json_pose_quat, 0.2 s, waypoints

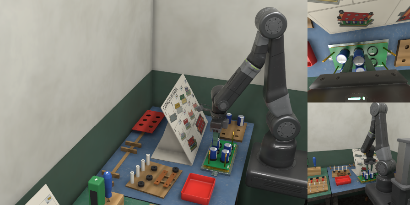R 326 13 867, 0 0 -100, -1 -100 0, 33. Base. Camera 108 1512 1766, 29 -85 -43, -94 -33 2
{"arm": {"position": [0.326, 0.013, 0.867], "rotation": [0.002, 1.000, -0.004, -0.001], "gripper": 0.033}, "base": [0.000, 0.000, 0.000]}

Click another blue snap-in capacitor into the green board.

{"arm": {"position": [0.325, 0.013, 0.842], "gripper": 0.000}, "base": [0.001, -0.001, 0.000]}
